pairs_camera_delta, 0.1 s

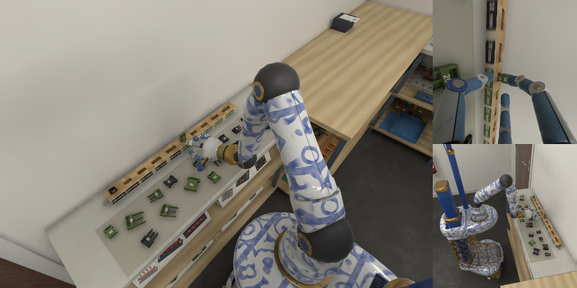R -98 2 935, -78 -17 61, -1 -96 -29, 35, tips 0 -32 147, 12 7 147, -26 16 147. Base. Camera 793, -2 -64 -77

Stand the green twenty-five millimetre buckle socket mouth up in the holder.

position x=+20 y=+20 z=-14 rotation rx=+6.0 ry=+1.5 rz=-20.3 grip=+1 thumb thumb_x=+0 thumb_y=+0 thumb_z=+0 index index_x=+0 index_y=+0 index_z=+0 middle middle_x=-1 middle_y=+0 middle_z=+0
